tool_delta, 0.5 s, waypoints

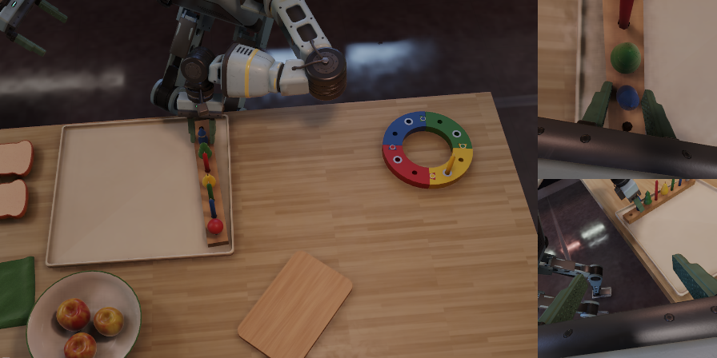R -572 1220 1213, 79 56 -25, -29 -2 -96, 110. L -205 1420 1032, -3 93 -37, -100 0 8, 39. Base. Camera 1464, -2 84 54, 100 2 0

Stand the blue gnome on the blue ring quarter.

R500500500 L500500499500500500478 B500500500
